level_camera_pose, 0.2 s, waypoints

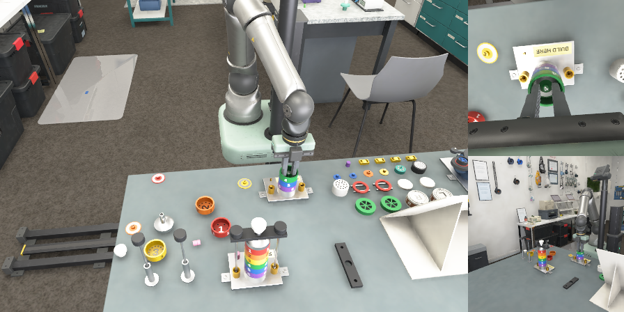R 161 689 708, 0 100 0, 100 0 9, 18. Camera 789, 0 66 75, 100 0 0
R540672427500600500600500509018

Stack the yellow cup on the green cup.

R539666426500600500600500509018
